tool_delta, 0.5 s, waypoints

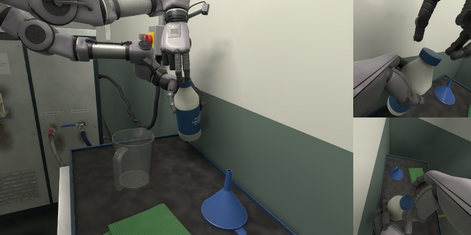R 27 91 651, 14 94 31, -7 32 -94, 58, tips 15 10 125, 24 83 125, 5 83 125, -11 40 66, -27 37 60. L 44 199 685, 27 71 -65, -96 20 -18, 74, tips 15 -4 125, 25 -96 127, 5 -89 125, -15 -91 122, -37 -92 108. Camera 1371, 1 33 94, 100 -4 0

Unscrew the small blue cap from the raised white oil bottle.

R500500525500501501483t500508499i499494500m500494499r500501500l500500499 L501499499500501500485t507449488i500517502m499511499r500501500l500500500
